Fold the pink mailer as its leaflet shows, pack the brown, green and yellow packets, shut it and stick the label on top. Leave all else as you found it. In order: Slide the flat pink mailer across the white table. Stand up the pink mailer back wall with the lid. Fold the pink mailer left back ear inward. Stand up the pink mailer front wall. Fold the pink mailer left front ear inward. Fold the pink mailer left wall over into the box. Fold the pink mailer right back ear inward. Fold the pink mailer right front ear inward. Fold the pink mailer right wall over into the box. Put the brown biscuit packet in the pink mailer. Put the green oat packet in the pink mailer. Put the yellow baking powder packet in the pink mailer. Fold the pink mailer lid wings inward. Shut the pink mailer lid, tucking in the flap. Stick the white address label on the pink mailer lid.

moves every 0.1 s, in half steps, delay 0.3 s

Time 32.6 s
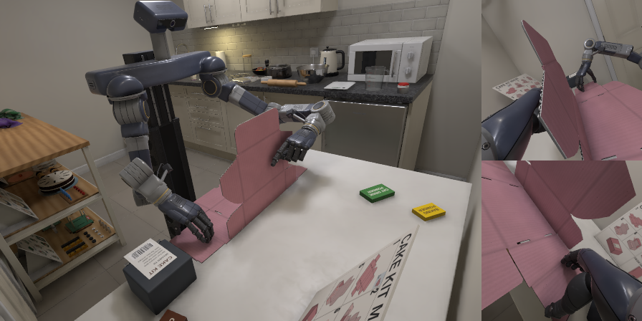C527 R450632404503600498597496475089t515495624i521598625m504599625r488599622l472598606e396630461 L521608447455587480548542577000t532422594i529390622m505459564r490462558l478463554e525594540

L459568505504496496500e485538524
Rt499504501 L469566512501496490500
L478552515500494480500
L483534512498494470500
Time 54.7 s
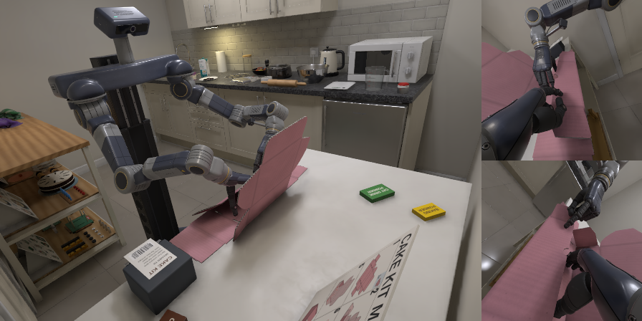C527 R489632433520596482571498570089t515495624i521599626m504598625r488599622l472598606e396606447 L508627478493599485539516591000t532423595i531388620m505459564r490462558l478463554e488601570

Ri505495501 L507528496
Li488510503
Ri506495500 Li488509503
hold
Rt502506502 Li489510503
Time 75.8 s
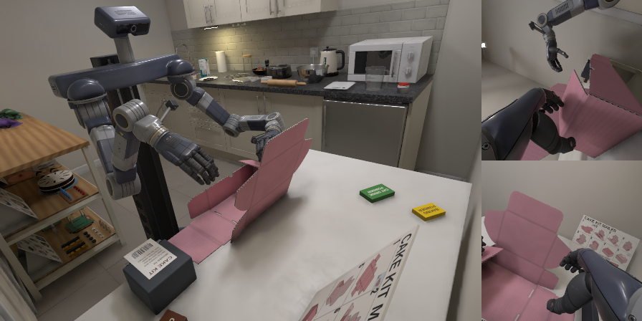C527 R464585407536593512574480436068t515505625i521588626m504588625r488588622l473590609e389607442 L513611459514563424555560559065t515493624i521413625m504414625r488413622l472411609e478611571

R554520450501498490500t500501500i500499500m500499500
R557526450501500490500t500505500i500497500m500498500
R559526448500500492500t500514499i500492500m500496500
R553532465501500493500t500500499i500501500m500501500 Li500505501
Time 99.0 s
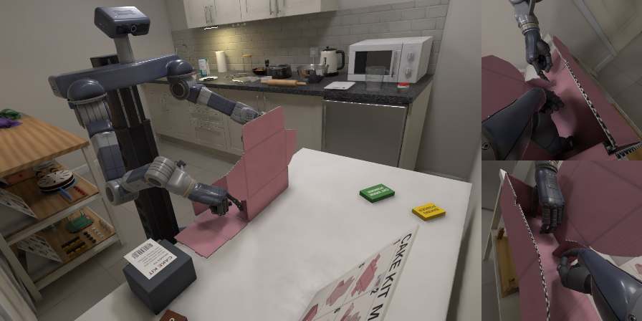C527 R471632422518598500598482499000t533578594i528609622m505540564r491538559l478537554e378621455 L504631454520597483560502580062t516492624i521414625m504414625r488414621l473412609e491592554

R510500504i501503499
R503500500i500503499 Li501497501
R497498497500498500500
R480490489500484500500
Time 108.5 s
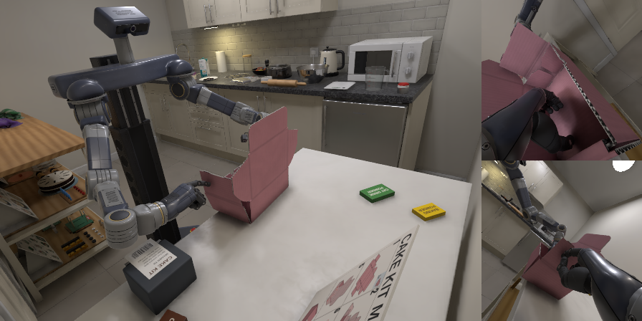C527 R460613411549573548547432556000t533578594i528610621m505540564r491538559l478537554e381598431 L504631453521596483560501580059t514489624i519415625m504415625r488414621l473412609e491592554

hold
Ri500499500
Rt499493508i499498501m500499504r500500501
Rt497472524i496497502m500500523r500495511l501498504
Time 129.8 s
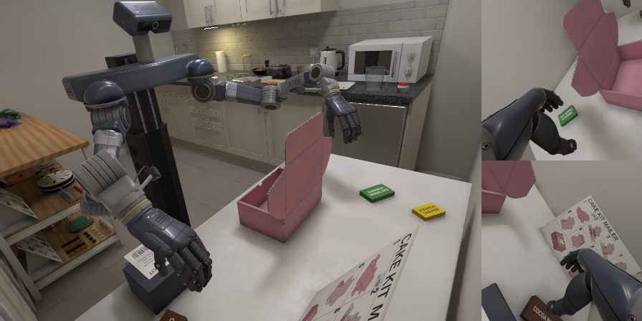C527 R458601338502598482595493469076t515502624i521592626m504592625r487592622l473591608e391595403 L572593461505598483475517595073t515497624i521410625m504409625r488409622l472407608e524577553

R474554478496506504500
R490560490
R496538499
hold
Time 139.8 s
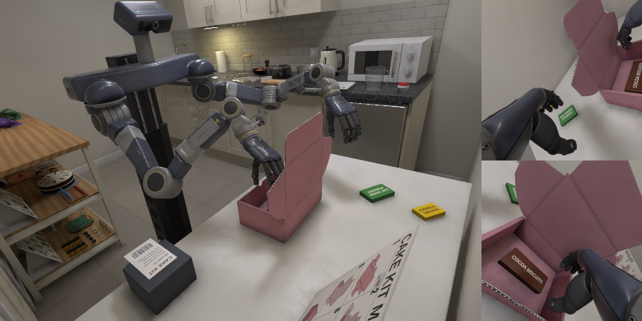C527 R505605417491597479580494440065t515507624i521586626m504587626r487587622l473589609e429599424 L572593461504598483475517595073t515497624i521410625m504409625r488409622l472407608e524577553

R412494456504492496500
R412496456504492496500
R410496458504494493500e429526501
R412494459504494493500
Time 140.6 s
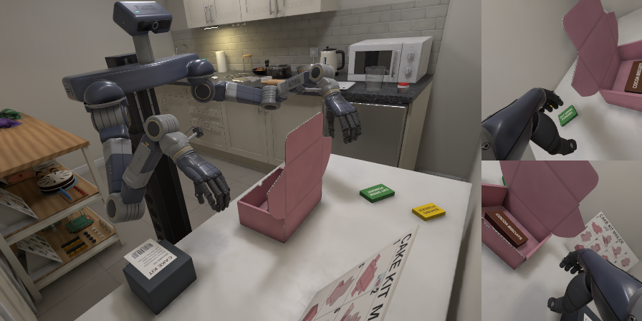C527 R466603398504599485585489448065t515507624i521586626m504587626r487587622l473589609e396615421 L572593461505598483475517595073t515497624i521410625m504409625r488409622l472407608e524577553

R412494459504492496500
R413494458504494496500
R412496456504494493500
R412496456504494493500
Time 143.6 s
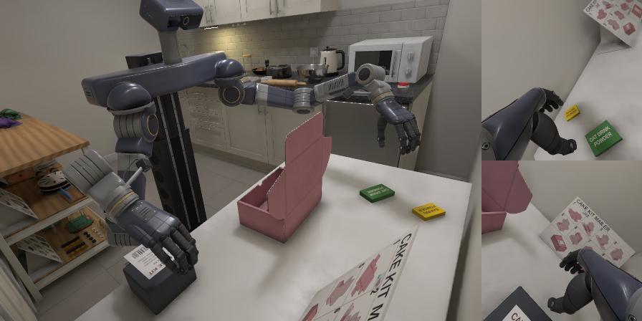C527 R456601349515599493589483457065t515507624i521586626m504587626r487587622l473589609e406619398 L603593433504599484475517595073t515497624i521410625m504409625r488409622l472407608e556577526

hold
hold
hold
hold
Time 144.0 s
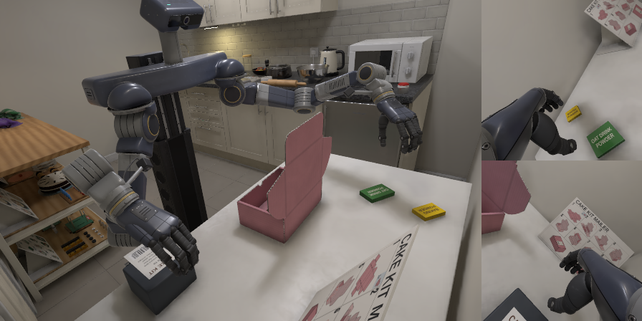C527 R455600350516598492589482457065t515507624i521586626m504587626r487587622l473589609e406619398 L603592434505598483475518595073t515497624i521410625m504409625r488409622l472407608e556577526

hold
hold
hold
L483530514509496506500t500504500i500496500m500496500r500495500l500497499
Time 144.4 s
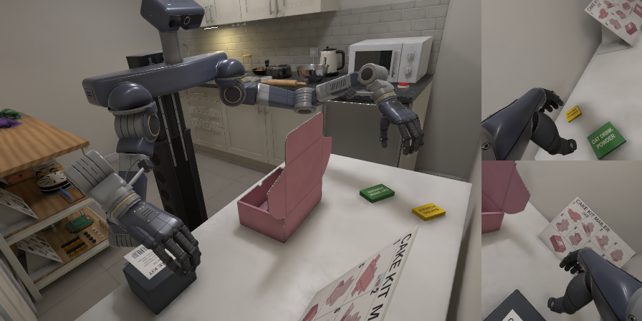C527 R456600349516599493589483457065t515507624i521586626m504587626r487587622l473589609e407619397 L604593433504599483475517595073t515497624i521410625m504409625r488409622l472407608e556577525

L466558523516490512500
L465570510516490512500r500497500l500497499
L472570489513494510500
L481572485e493524487
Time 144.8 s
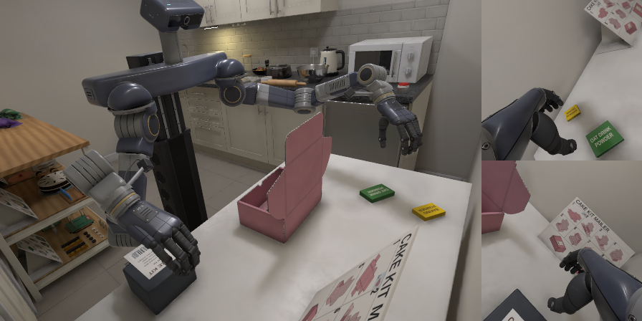C527 R456600349516598493589483457065t515507624i521586626m504587626r487587622l473589609e407619397 L602595434503599486474514595074t515498624i521409625m504408625r488408622l472407608e556578526

L494566494501498501500e492524500
L499540501e494518500
L499512504500500500500
hold
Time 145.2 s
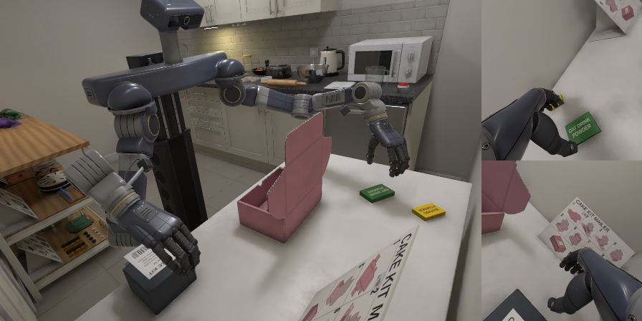C527 R456600349516598493589483457065t515507624i521586626m504587626r487587622l473589609e407619397 L596613434496600495468503595080t515501624i521406625m504405625r488405622l472404607e554585526

L499496501
hold
hold
hold
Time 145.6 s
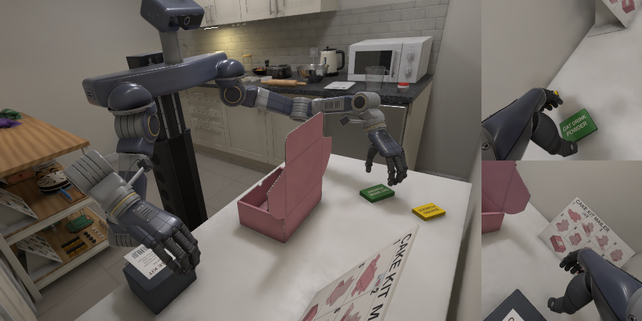C527 R456600349516598493589483457065t515507624i521586626m504587626r487587622l473589609e407619397 L596617434496600495468503595080t515501624i521406625m504405625r488405622l472404607e553586526

L500498503
hold
hold
hold
L499522501
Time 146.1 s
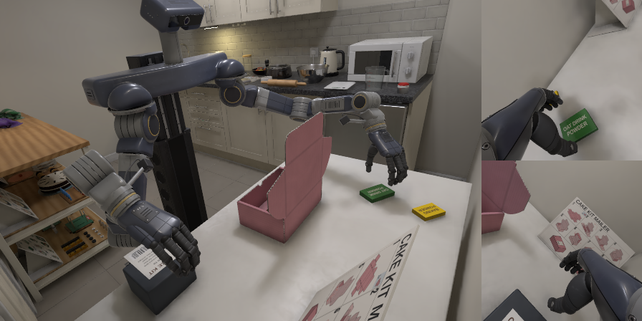C527 R456600349516598493589483457065t515507624i521586626m504587626r487587622l473589609e407619397 L596617434496600495468503595080t515501624i521406625m504405625r488405622l472404607e553586526

L499546501500498500500
L497554500
L497552500
L497542500
L497530500
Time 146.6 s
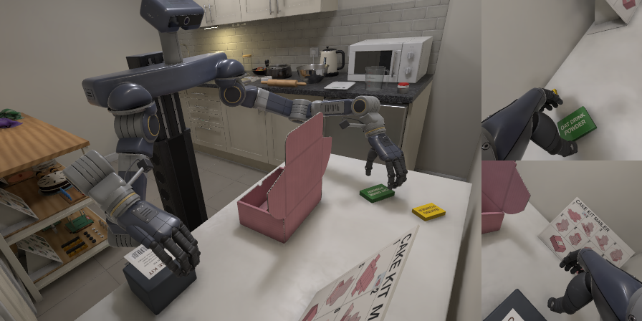C527 R456600349516598493589483457065t515507624i521586626m504587626r487587622l473589609e407619397 L596622434496600495467503594080t515501624i521406625m504405625r488405622l472404607e552589526

L499514501
L499504501
hold
Lt500495500i500505500m500505500r500504500l500504501
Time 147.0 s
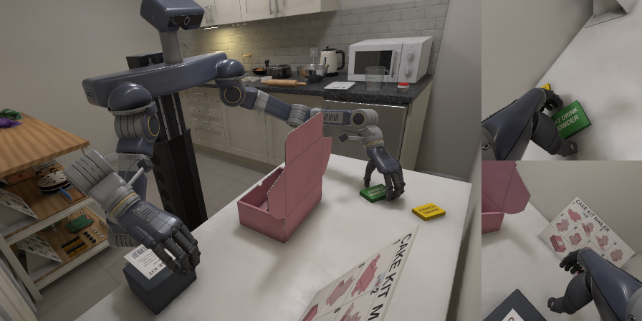C527 R456600349516598493589483457065t515507624i521586626m504587626r487587622l473589609e407619397 L596631434496600495467503594080t515501624i521406625m504405625r488405622l472404607e550594526

Lt500487500i500513500m500512500r500512500l500511503
Lt500487500i500513500m500512500r500512500l500512502
Lt500488500i500512500m500512500r500512500l500510500
Lt500498500i500501500m500501500l500504499
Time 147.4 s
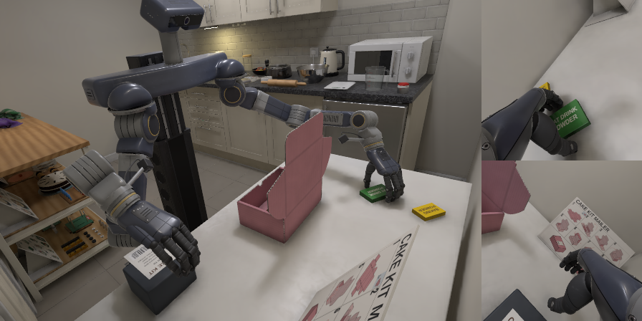C527 R456600349516598493589483457065t515507624i521586626m504587626r487587622l473589609e407619397 L596632434496600495467503594075t515498624i521409625m504408625r488407622l473408608e550594526

Lt500491500i500504500m500501500r500505500l500502499
Lt501482498i500508499m500502499r500502500
Lt501477496i500511499m500505499r500503500
Lr500504499
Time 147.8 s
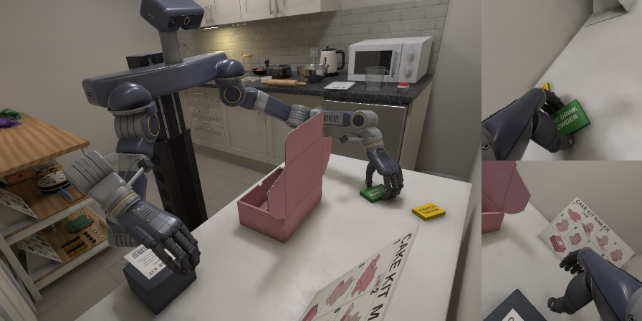C527 R456600349516598493589483457065t515507624i521586626m504587626r487587622l473589609e407619397 L596632434496600495467503594055t515489624i521419625m504419625r488420622l473420609e550594526

Lt501477496i500515498m500507499l500503500
Lt500478496
Lm500507499
hold
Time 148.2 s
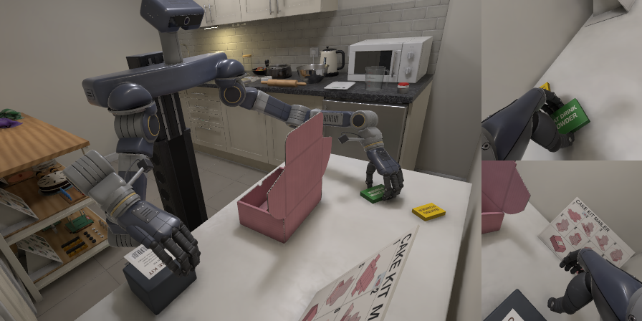C527 R456600349516598493589483457065t515507624i521586626m504587626r487587622l473589609e407619397 L596632434496600495467503594050t516485624i521420625m504419625r487420622l473422609e550594526

L499494501
L500468503e510480501
L500436503
L499414504500506500500
L499406504500512500500
L501414504500516500500
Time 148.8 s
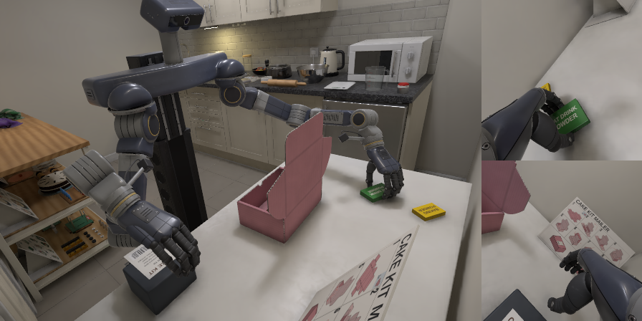C527 R456600349516598493589483457065t515507624i521586626m504587626r487587622l473589609e407619397 L596629434496600495467503594050t516485624i521420625m504420625r487421621l473424609e551592526

L504432507500520500500e517456486
L506456508500526500500e514462483
L507474513500532500500
L504484515500536500500
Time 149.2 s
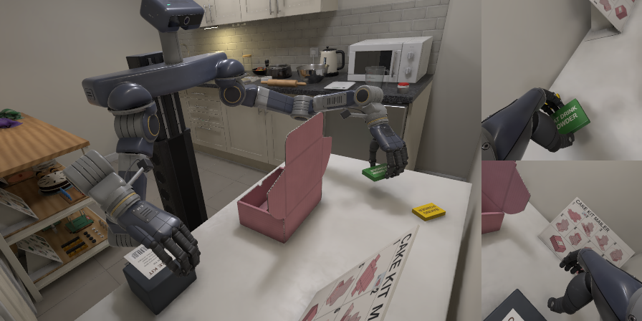C527 R456600349516598493589483457065t515507624i521586626m504587626r487587622l473589609e407619397 L597609435496600496477503597050t516485624i521420625m504420625r487421621l473424609e555581524

L496490518500536500500
L482492527500528500500
L465494536500518500500t499477495
L447496546500508500500
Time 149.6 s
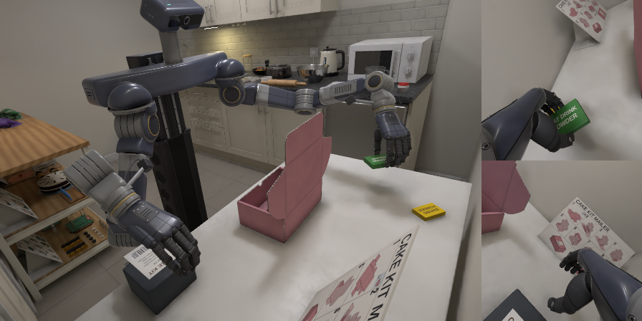C527 R456600349516598493589483457065t515507624i521586626m504587626r487587622l473589609e407619397 L598603437495600497498503600050t516485624i521420625m504420625r487421621l473424609e557577521

L430496552e483532567
L419498558e476536571
L417500559500500503500e470538566
L417500559e467536560
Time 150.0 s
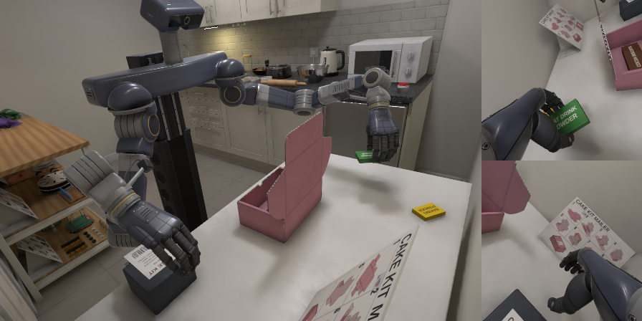C527 R456600349516598493589483457065t515507624i521586626m504587626r487587622l473589609e407619398 L591602444495600498513503599050t515485624i521420625m504420625r487420621l473424609e555580527

L416500558e464534557
L415500557e461534552
L416500552e461530546
L421500532501502501500
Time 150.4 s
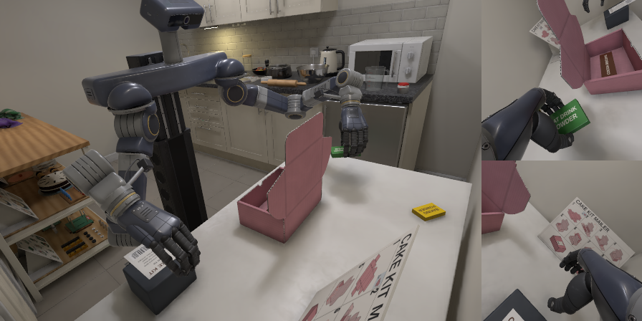C527 R456600349516598493589483457065t515507624i521586626m504587626r487587622l473589609e407619398 L573602457495600497514503599050t515485624i521421625m504420625r487420621l473424609e549588542

L425500508501506501500
L430502477501512501500
L437504450500516500500
L439506430499518501500e529494450
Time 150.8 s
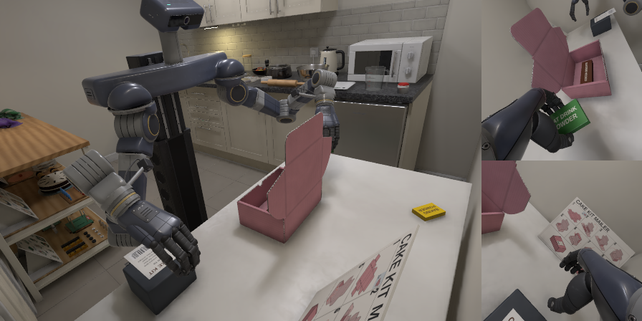C527 R456600349516598493589483457065t515507624i521586626m504587626r487587622l473589609e407619397 L555602467495600498514503599050t515485624i521421625m504420625r487420621l473424609e540595553

L439506422499520501500
L441504420500520500500
L442504419500518500500
L442506419499518501500e524484420
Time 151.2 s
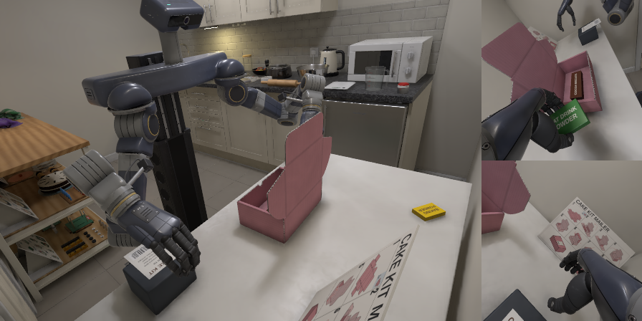C527 R456600349516598493589483457065t515507624i521586626m504587626r487587622l473589609e407619397 L541603458494600498525503597050t515485624i521421625m504420625r487420621l473424609e543596546

L442506419497518500500
L442504419499518499500
L446504426500518500500
L467502457
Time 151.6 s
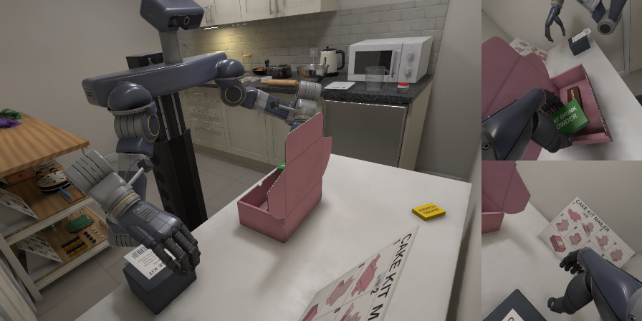C527 R456600349516598493589483457065t515507624i521586626m504587626r487587622l473589609e407619397 L528605439494600500540503592050t515485624i521421625m504420625r487420621l473424609e550593528

L489498489497502500500
L500498503
hold
hold
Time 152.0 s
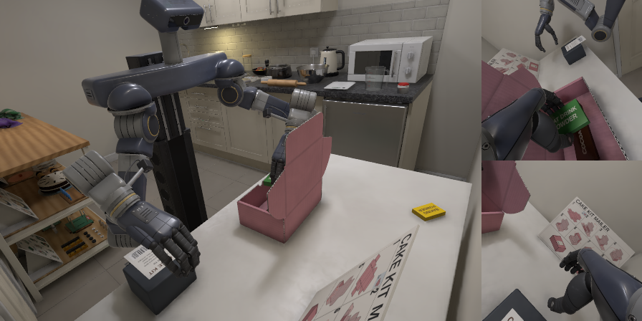C527 R456601349516598493589483457065t515507624i521586626m504587626r487587622l473589609e407619397 L517606424494600501550502587050t515485624i521421625m504420625r487420621l473424609e552590512

hold
L500500503
hold
hold
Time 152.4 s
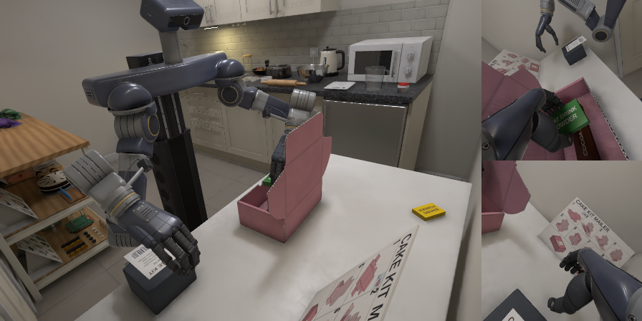C527 R456600349516598493589483457065t515507624i521586626m504587626r487587622l473589609e407619397 L518606424494600500550503587050t515485624i521421625m504420625r487420621l473424609e551590512

hold
L501530501e494512509
L504560499e488528516
L506568500e482534516
L504562501
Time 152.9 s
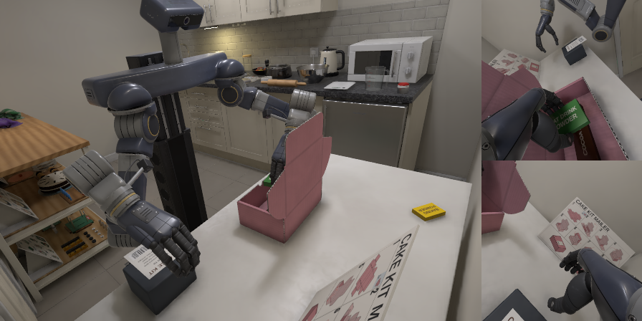C527 R456600349516598493589483457065t515507624i521586626m504587626r487587622l473589609e407619397 L518606424494600500550503587050t515485624i521421625m504420625r487420621l473424609e551590512

L501548501
L499530501t500483498i499511499m500505500r501503500
L500512503t500494500i500504500m500502500r500501500
L500502503t500501500i500499500m500499500r500499500l500499500
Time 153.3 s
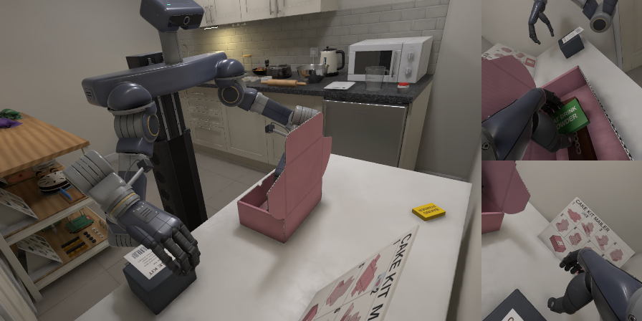C527 R456600349516598493589483457065t515507624i521586626m504587626r487587622l473589609e407619397 L519620423494600500550503587050t515485624i521421625m504420625r487420621l473424609e548597516

Lt500501500i500498500m500498500r500498500l500497500
Lt500502500i500496500m500496500r500496500l500496500
Lt500503500i500496500m500496500r500495500l500495500
Lt500508500i500492500m500492500r500493500l500488499
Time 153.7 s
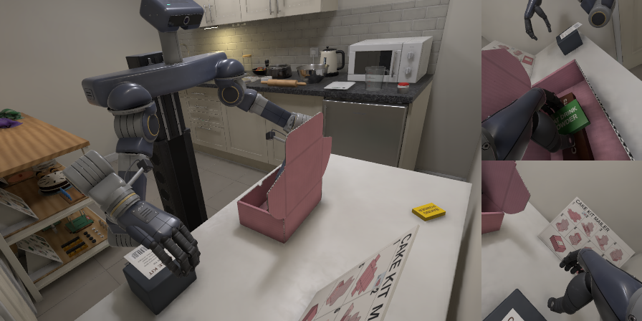C527 R456600349516598493589483457065t515507624i521586626m504587626r487587622l473589609e407619398 L519624423494600500550503587053t515488625i521420626m504420625r488420621l473424609e546600517

Lt500507500i500495500m500495500
Lt500504500
L499500501l500498500
hold
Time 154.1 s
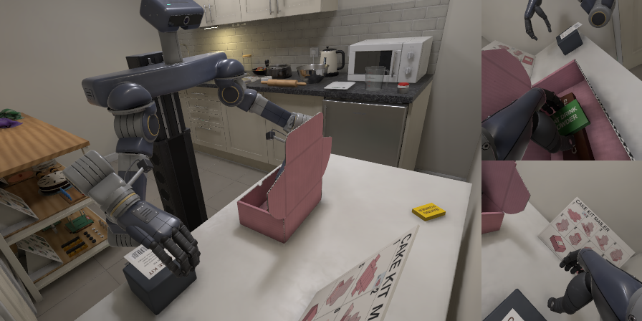C527 R456600349516598493589483457065t515507624i521586626m504587626r487587622l473589609e407619398 L519624423494600500550503587062t515491625i521414626m504414625r488414622l473416609e546600517

hold
hold
L500456503
L501416504t500502500i500498500m500498500r500497500l500499499
L507412513500496500500e527454493
